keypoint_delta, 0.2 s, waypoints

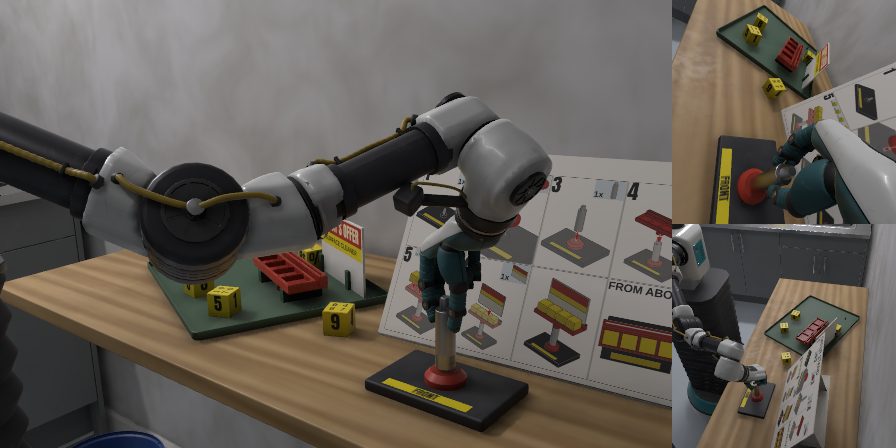R 122 320 791, 0 100 -1, -31 1 95, 20, tips 15 28 125, 24 63 126, 7 63 126, -10 40 66, -21 39 59. Base. Camera 424, -1 25 97, 100 4 0

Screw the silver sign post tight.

R500500499487501515513500486t502513496i499494497m499494497r500500497l500500498 B500500500
